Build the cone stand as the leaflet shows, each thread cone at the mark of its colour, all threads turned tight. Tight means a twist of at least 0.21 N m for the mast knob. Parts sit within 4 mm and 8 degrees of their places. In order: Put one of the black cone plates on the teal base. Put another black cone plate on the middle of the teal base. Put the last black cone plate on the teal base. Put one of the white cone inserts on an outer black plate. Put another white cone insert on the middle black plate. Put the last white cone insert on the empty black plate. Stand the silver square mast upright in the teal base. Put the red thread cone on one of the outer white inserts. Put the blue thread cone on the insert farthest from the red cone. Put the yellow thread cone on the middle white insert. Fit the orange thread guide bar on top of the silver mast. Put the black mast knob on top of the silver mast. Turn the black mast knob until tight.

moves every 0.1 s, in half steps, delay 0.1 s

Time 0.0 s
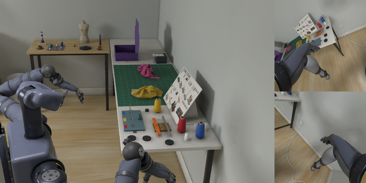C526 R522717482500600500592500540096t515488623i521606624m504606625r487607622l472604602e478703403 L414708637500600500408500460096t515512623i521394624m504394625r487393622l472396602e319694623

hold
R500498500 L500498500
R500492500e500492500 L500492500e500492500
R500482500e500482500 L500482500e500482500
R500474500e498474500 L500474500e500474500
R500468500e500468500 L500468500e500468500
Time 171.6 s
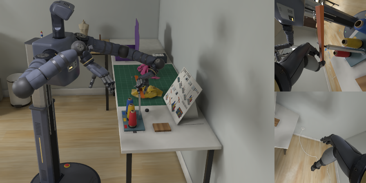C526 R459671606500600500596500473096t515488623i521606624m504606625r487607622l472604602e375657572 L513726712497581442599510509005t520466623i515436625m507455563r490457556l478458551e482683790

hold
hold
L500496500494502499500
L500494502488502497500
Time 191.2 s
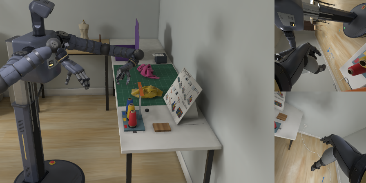C526 R428671615500600500596500473096t515488623i521606624m504606625r487607622l472604602e344657580 L482714721502574433600500503023t515479624i515427625m507457574r490460566l479461559e449684802

hold
Lt500502500i500497501m499500502
Lt500510502i501488502m499498516
Lt500522501i504478501m498483537
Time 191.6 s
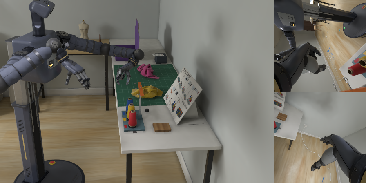C526 R428671615500600500596500473096t515488623i521606624m504606625r487607622l472604602e344657580 L482714721502574433600500503023t515480624i515426626m506457574r490460566l479461559e449684802

Lt500527499i507475499m498452546
Lt501522497i507481497m501442532
Lm502459510
Li502496499m502480500
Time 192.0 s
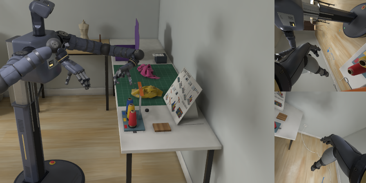C526 R428671615500600500596500473096t515488623i521606624m504606625r487607622l472604602e344657580 L482714721502574433600500503087t515508624i522398625m504414625r490460566l479461559e449684802

hold
hold
hold
L501488502501492502500t500498500i500502500m500502500
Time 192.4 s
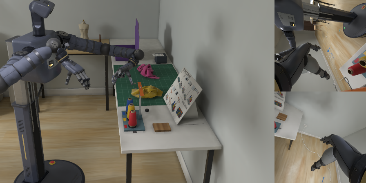C526 R428671615500600500596500473096t515488623i521606624m504606625r487607622l472604602e344657580 L482714721502574433600500503096t515512623i524394624m506394625r490460566l479461559e449684802

L505480505502482507500t500490501i500510501m500511500
L517490521500468508500t499485501i500514501m500512500
L534506538498456510500t499485501i500513500m500512500
L544516555498450510500t500487500i500512500m500512500
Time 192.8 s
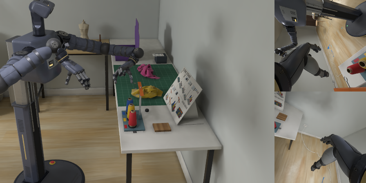C526 R428671615500600500596500473096t515488623i521606624m504606625r487607622l472604602e344657580 L484712723508575434599504517084t515503624i524404625m506403625r490460566l479461559e447684806

L546518570496450509500t500486500i500512500m500512500
L540512587492456506500t500487500i500513500m500512500e456496567
L533504597489466503500t500490500i500510500m500512500e455490565
L527494604487474501500t501490499i500504500m500505499r500499500e454488558
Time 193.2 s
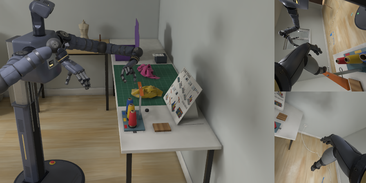C526 R428671615500600500596500473096t515488623i521606624m504606625r487607622l472604602e344657580 L494715738526574438586512550051t515485624i524421625m506418625r490460566l479461559e439685819

L523492603490476499500t500501500i500502500m500502500
L528496592494470507500t500494499i500505499m500504499
L536502577498460516500t502477494i499514497m500513497r500500498l500500498
L537508549502456523500t500495500i500502500m500502500r500500501l500500501
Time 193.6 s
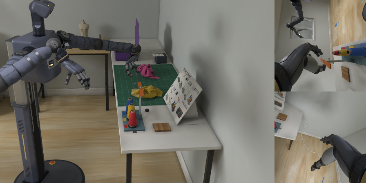C526 R428671615500600500596500473096t515488623i521606624m504606625r487607622l472604602e344657580 L502714762539571441569520569033t515476624i523429625m506427624r490460565l479461559e428682831

L537512524507456529500t499509501i500495501r500500501l500500501
L536514505509456529500t499515503m500494502
L535516492509454529500
L535520486510456532500e515486491
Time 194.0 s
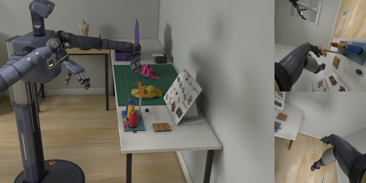C526 R428671615500600500596500473096t515488623i521606624m504606625r487607622l472604602e344657580 L509717768541580456541527587035t515477624i523428625m506428625r490460566l479461560e428681831

L533522484510456532500e520488487
L534530482511454530500
L532540481509454529500
L529552483509454529500
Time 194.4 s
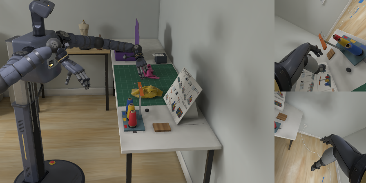C526 R428671615500600500596500473096t515488623i521606624m504606625r487607622l472604602e344657580 L517723765531592476503525597038t515480625i523427625m506427625r490460566l479461560e432679828

L528568487509454529500
L524584488508454527500
L521598489509456523500e521514466
L517606492507460520500
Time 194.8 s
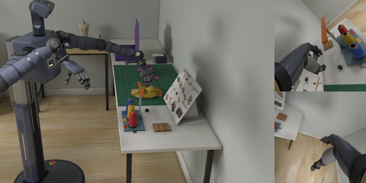C526 R428671615500600500596500473096t515488623i521606624m504606625r487607622l472604602e344657580 L522737763516598490464515592038t515480625i523427625m506427625r490460566l479461560e437682822

L512604495506464518500
L505604495507470514500
L505594497506474510500
L502572500504482507500
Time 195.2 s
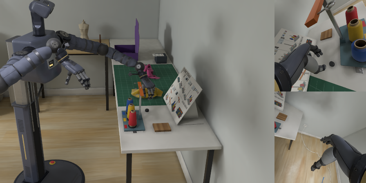C526 R428671615500600500596500473096t515488623i521606624m504606625r487607622l472604602e344657580 L525761761504600498439504579038t515480625i523427625m506427625r490460566l479461560e442688812

L500550500503488503500
L498526500502494500500
hold
hold
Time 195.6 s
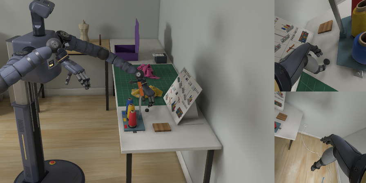C526 R428671615500600500596500473096t515488623i521606624m504606625r487607622l472604602e344657580 L525772761500600500431500573038t515480625i523427625m506427625r490460566l479461560e442693807

hold
hold
L502510500
L502524500
L500536500
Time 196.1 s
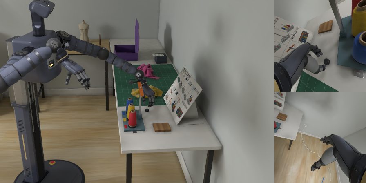C526 R428671615500600500596500473096t515488623i521606624m504606625r487607622l472604602e344657580 L525773761500600500431500573038t515480625i523427625m506427625r490460566l479461560e442694806

L500540500
L502536500
L500528500
L500514500
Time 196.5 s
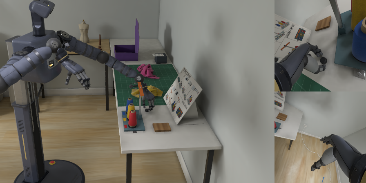C526 R428671615500600500596500473096t515488623i521606624m504606625r487607622l472604602e344657580 L526781761500600500431500573038t515480625i523427625m506427625r490460566l479461560e442699800

hold
hold
Lt500494500i500503500m500504500
Lt500493500i500504500m500505500
Lt500494500i500504500m500505500
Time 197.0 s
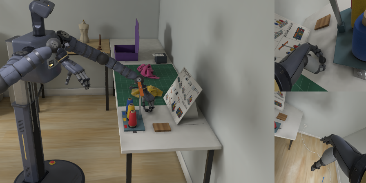C526 R428671615500600500596500473096t515488623i521606624m504606625r487607622l472604602e344657580 L526783761500600500431500573036t515479625i523428625m506428625r490460566l479461560e442700799

Lt500495500i500504500m500505500
Lt500495500i500504500m500505500
Lt500495500i500504500m500505500
Lt500499500i500499500m500501500
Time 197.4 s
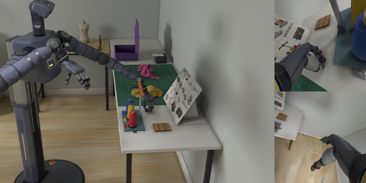C526 R428671615500600500596500473096t515488623i521606624m504606625r487607622l472604602e344657580 L526783761500600500431500573024t515472625i523433625m506434625r490460566l479461560e442700799

Lt501489497i500504499m500505498r500500499l500500499
Lt502478492i499509497m500509495r500500497l501500497
Lt502472489i498514496m499513494
Lm499513494r500500497l501499497
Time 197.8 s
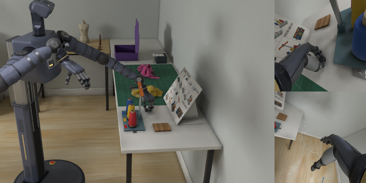C526 R428671615500600500596500473096t515488623i521606624m504606625r487607622l472604602e344657580 L526783761500600500431500573020t516469624i524433625m506435625r490460564l479461558e442700799

Li498514496m500514495r500500497
Li498515496r500500497l500500498
Lr500500497l500500498
hold
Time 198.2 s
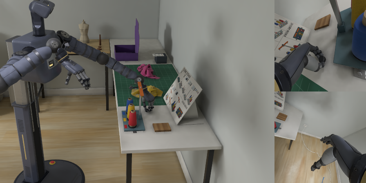C526 R428671615500600500596500473096t515488623i521606624m504606625r487607622l472604602e344657580 L526783761500600500431500573019t515469624i524434625m506435625r490460560l479460555e442700799

L500496500m499514494r500499497l500499498
L498484500
L500466502e503474528
L500440502r499499499l500499498
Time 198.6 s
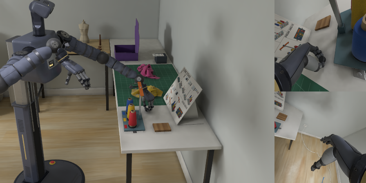C526 R428671615500600500596500473096t515488623i521606624m504606625r487607622l472604602e344657580 L525779761500600501431500573019t515469624i523434625m506435625r490459557l479459553e443697802

L500418500
L500404500
L500394500r500499499
L500392498e499444537
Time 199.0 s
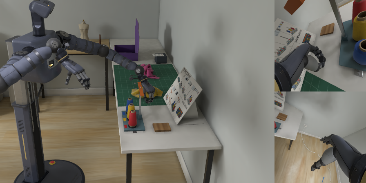C526 R428671615500600500596500473096t515488623i521606624m504606625r487607622l472604602e344657580 L525762761501600501431500573019t515469624i523434625m506435625r490458557l478458551e443689810

L501392496500498502500e501444529
L500392492497492503500e500448523
L502396486497484505500
L502406476495470511500
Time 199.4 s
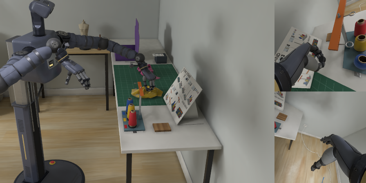C526 R428671615500600500596500473096t515488623i521606624m504606625r487607622l472604602e344657580 L526738760499600499428500569019t515469624i523434625m506435625r490458556l478458551e442677817

L503420464494458515500
L503446455494450515500
L504470453494448515500
L504484453494448515500
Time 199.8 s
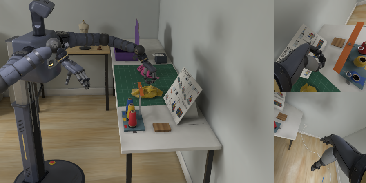C526 R428671615500600500596500473096t515488623i521606624m504606625r487607622l472604602e344657580 L526723752490599493410494543019t515469624i523434625m506435625r490458556l478458551e445669816

L502488451497446514500e525486459
L502484445500446508500e526478453
L501476438503446503500
L498464429514450495500
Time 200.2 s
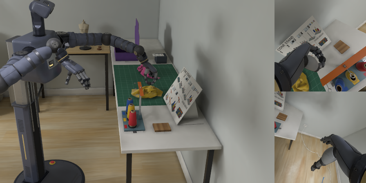C526 R428671615500600500596500473096t515488623i521606624m504606625r487607622l472604602e344657580 L526720740487598487401487504019t515469624i523434625m506435625r490458556l478458551e450666807

L492454426522454487500
L477454436525454484500
L458464454520452487500
L440490483510452494500
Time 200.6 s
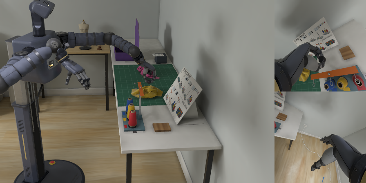C526 R428671615500600500596500473096t515488623i521606624m504606625r487607622l472604602e344657580 L522709725500600500407500462019t515469624i523434625m506435625r490458556l478458551e457659787

L433516510502454500500e502504490
L450532516498464501500e500510500
L475536510497478503500
L491526504499490504500
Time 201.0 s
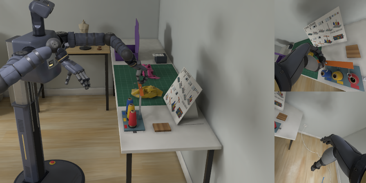C526 R428671615500600500596500473096t515488623i521606624m504606625r487607622l472604602e344657580 L512713727501600500420501440019t515469624i523434625m506435625r490458556l478458551e458660785

hold
hold
L498500500
hold
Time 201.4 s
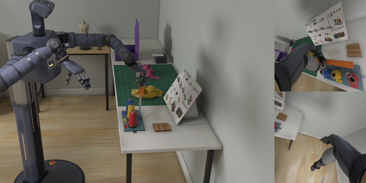C526 R428671615500600500596500473096t515488623i521606624m504606625r487607622l472604602e344657580 L511716727500600500421500438019t515469624i523434625m506435625r490458556l478458551e458661785

hold
L498504500502500499500
L496508499505500497500
L496510499
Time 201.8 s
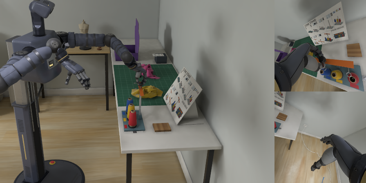C526 R428671615500600500596500473096t515488623i521606624m504606625r487607622l472604602e344657580 L511717727501600502421502438019t515469624i523434625m506435625r490458556l478458551e458662784

L500512500
L500512500
L500510500
hold
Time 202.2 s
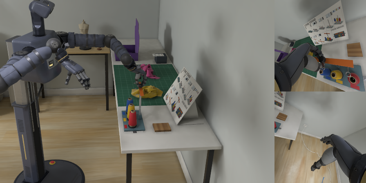C526 R428671615500600500596500473096t515488623i521606624m504606625r487607622l472604602e344657580 L511719727501600502421502438019t515469624i523434625m506435625r490458556l478458551e458663784

hold
hold
L500502502i498516495
L500506502
L500508500
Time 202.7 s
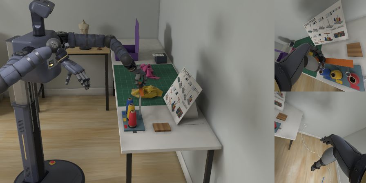C526 R428671615500600500596500473096t515488623i521606624m504606625r487607622l472604602e344657580 L511719727501600502421502438019t515469624i523434625m506435625r490458556l478458551e458663784

L500504500500504500500
L500504500498524501500
L501504502495548503500
L503504505497572503500e485492568
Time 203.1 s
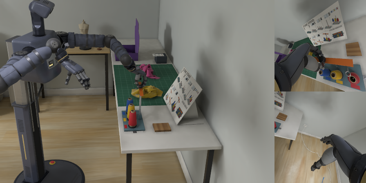C526 R428671615500600500596500473096t515488623i521606624m504606625r487607622l472604602e344657580 L511720726501600501417502444019t516469624i524434625m506436625r490458556l478458551e457664786

L501504502500590502500
L500504502500596502500
L500504500500596502500e475498564
L500504500498592500500
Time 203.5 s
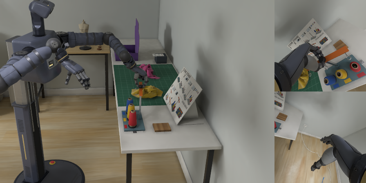C526 R428671615500600500596500473096t515488623i521606624m504606625r487607622l472604602e344657580 L511720727500600501400500503019t515469624i524434625m506436625r490458556l478458551e453663801

L500504500498588500500e482494539
L500502500498582500500
L500502500498574500500
L500502500500572500500
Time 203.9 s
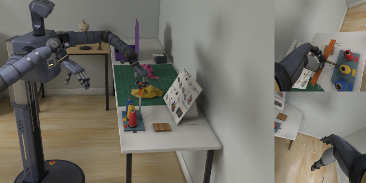C526 R428671615500600500596500473096t515488623i521606624m504606625r487607622l472604602e344657580 L511720727500600501423500564019t515469624i524434625m506436625r490458556l478458551e449662809

L500502500500572500500
L500502498500574500500
L500502500500572500500e514544460
L500502500500566500500
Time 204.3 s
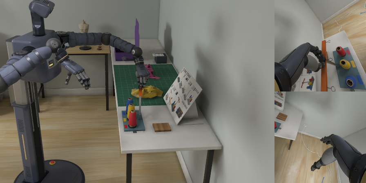C526 R428671615500600500596500473096t515488623i521606624m504606625r487607622l472604602e344657580 L511720727500600500468500595019t515469624i524434625m506436625r490458556l478458551e450666807

L498502500500548500500
L498500500500524500500
hold
hold
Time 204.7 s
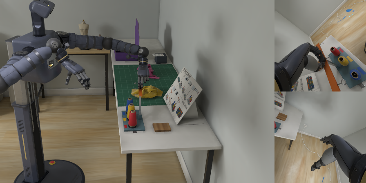C526 R428671615500600500596500473096t515488623i521606624m504606625r487607622l472604602e344657580 L511720726500600500503500600019t515469624i524434625m506436625r490458556l478458551e453671799

hold
hold
L502502500500498500500t501485495i499509497m500507497
L502502500500494500500t500499500i500501500m500501500
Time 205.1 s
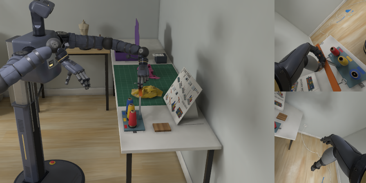C526 R428671615500600500596500473096t515488623i521606624m504606625r487607622l472604602e344657580 L511720727500600500502500600020t515470624i524434625m506436625r490458556l478458551e453671799

L500500500500492500500t500501500i500498500m500499500
L500500502500486500500t500502500i500497500m500497500
L500496500500466500500t500502500i500496500m500496500
L502490500500446500500t500506500i500495500m500494500r500501502l500501501
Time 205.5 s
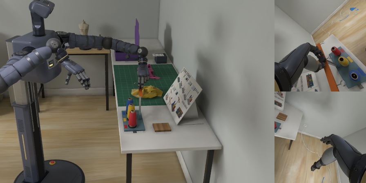C526 R428671615500600500596500473096t515488623i521606624m504606625r487607622l472604602e344657580 L511720727500600500492500600025t515472624i524432625m506433625r490458556l478458551e452671801

L502486500500434500500i500497500m500496500r500501504l500501504e486470540
L500488500500428500500i500499500l500501503
L498490500500424500500t500501500r500501506l501501505
L500494500500424500500l500500503e495486511
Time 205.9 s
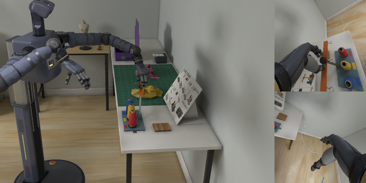C526 R428671615500600500596500473096t515488623i521606624m504606625r487607622l472604602e344657580 L511718727500600500439500579034t515478624i524428625m506429625r490459561l478460555e449665810

L502498499500424500500r500501505l500500503
L502500500500420502500r500500502
L500500500500412500500r500500502
L500500500502404500500l501500501
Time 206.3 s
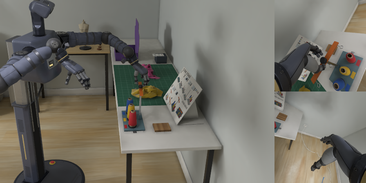C526 R428671615500600500596500473096t515488623i521606624m504606625r487607622l472604602e344657580 L511717727500600500407500537034t515478624i524428625m506429625r490460565l478460558e450664808

L500500498502398500500
L500500498502396500500e527500420
L500500500502394500500l500501501
L500502502502394500500
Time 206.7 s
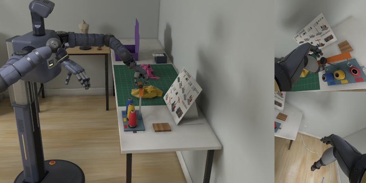C526 R428671615500600500596500473096t515488623i521606624m504606625r487607622l472604602e344657580 L512717727500600500407500462034t515478624i524428625m506429625r490460566l479460559e455664795

L498508501501394502500e516510399
L496512499501400502500e511488402
L499512498502416500500e502476418
Re498496500 L498510500500438500500e501478440
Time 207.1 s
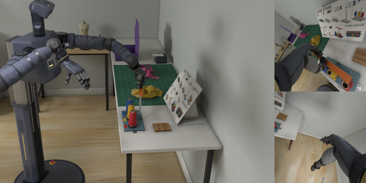C526 R428671615500600500596500473096t515488623i521606624m504606625r487607622l472604602e344657580 L511719727500600500459500409034t515478624i524428625m506429625r490460566l478461559e458665774

L498506501500468500500e500492467
L500500502500490500500
hold
hold
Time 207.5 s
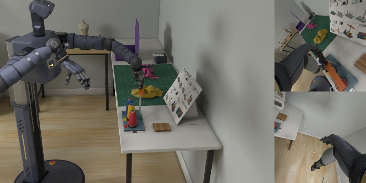C526 R428671615500600500596500473096t515488623i521606624m504606625r487607622l472604602e344657580 L511720727500600500480500402034t515478624i524428625m506429625r490460566l478461559e458662766

L502502500t500495500i500505500m500505500
L504502499
Lt500495500i500505500m501505500
Lt500495500i500505500m501505500
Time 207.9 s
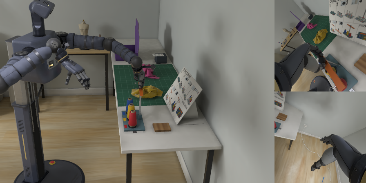C526 R428671615500600500596500473096t515488623i521606624m504606625r487607622l472604602e344657580 L512720727500600500480500402025t515473625i524433625m506434625r490460566l478461559e458663765

Lt500498500i500505500m500502500
Lt500500499i500503500m500499500
Lt501488497i499504499m499505498r500500499l500500499
Lt502477493i498509497m499510496r500500497l501500497
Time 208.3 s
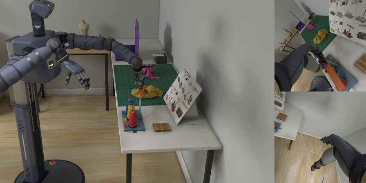C526 R428671615500600500596500473096t515488623i521606624m504606625r487607622l472604602e344657580 L512720727500600500480500402023t515474624i524436626m506434625r490460566l478461559e458663765

Lm500510496
L500500502500504500500t502479493i498510496m500511496r500500497l501499497
L498500501500528500500r500500497
L498500501500556500500r500500497l500500498
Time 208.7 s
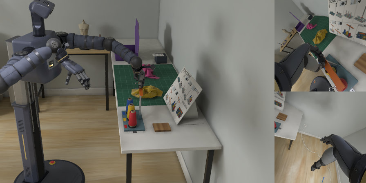C526 R428671615500600500596500473096t515488623i521606624m504606625r487607622l472604602e344657580 L512720727500600500476500403020t515471624i524436625m506435625r490460563l479460556e459663766

L498500501500580500500r500500497l500500498e500478572
L498500501500598500500
L498500501500606500500t501478493i499511497m500511496r500499497l500499498
L498500501498608500500t501475491i498513496m500512495l500499498e481484598
